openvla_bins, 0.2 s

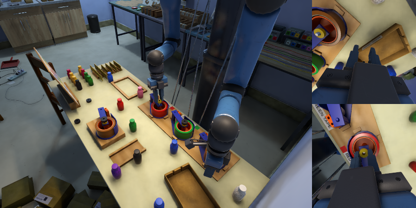R 16 -27 949, 8 86 50, -92 26 -30, 21. L 194 239 643, 0 76 65, -37 61 -70, 29. Base. Camera 694, 0 -75 -66

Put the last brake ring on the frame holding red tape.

128 133 133 128 128 128 1 128 128 128 128 128 128 80 128 128 128
